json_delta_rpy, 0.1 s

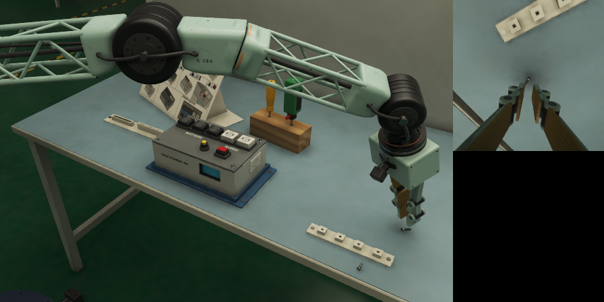R 667 -1022 54, 28 -18 -94, 54 84 0, 18. Base. Camera -196 -1096 759, 68 47 -56, 56 -83 -2

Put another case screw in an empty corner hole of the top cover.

{"arm": {"position": {"x": 0.1, "y": 0.0, "z": -0.5}}}
